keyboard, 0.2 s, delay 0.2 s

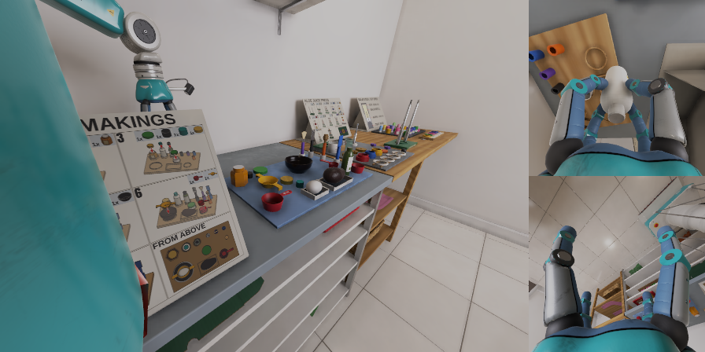R 505 -62 -174, 0 100 0, -64 0 77, 126, tips 0 -73 123, 72 0 123, 0 72 123, -72 0 123. L -275 95 490, 1 100 0, 99 -1 -14, 36, tips 0 25 122, 25 0 122, 0 -25 123, -24 0 122. Base. Head 50 25. Camera 292, 0 42 91, 100 0 0

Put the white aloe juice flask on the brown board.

L> a55 f12 s1 q4 x15
